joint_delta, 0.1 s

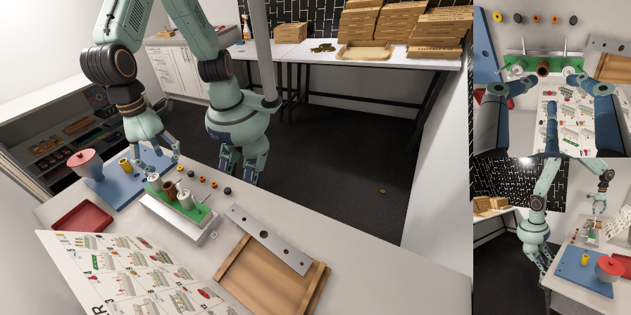R joints -22 16 97 -3 60 -39, 439 179 1049, -1 1 -100, 46 89 0, 53, tips 0 -34 147, 30 17 146, -30 17 146. Torso joints 271. Base. Camera 633 653 1397, -54 -53 -65, -58 79 -17

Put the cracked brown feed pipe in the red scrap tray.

R530518518495462490487t500503499i497498499m503498499
